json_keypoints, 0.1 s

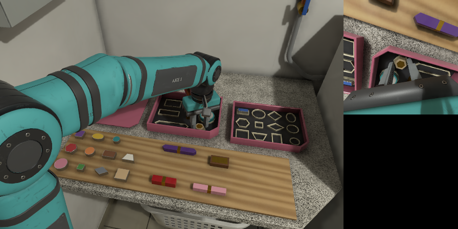R 567 -282 34, 0 0 -100, -41 91 0, 35. Camera -86 -274 678, 73 10 -68, 11 -99 -2
{"arm": {"points": [566.3, -281.7, 154.4, 577.9, -307.1, 34.4, 555.1, -256.7, 34.3]}}

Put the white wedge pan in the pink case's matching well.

{"arm": {"points": [564.5, -278.9, 176.3, 576.4, -304.0, 56.3, 553.0, -253.9, 56.2]}}
